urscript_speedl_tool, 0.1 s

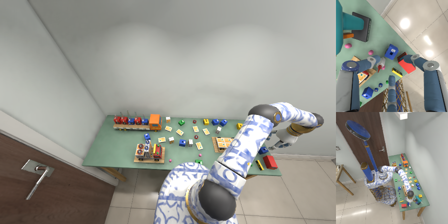R 673 674 318, 0 100 0, 19 0 -98, 61, tips 0 -38 146, 33 19 146, -34 19 146. Base. Camera 799, 0 75 66, 100 0 0

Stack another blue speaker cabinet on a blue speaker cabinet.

speedl(in_tool([-0.006, -0.014, 0.108, 0.00, 0.00, -0.04]), a=5)
rq_move(145)
set_thumb([0.000, 0.000, 0.000])
set_index([0.000, 0.000, 0.000])
set_middle([0.000, 0.000, 0.000])
set_base([0.000, 0.000, 0.00])
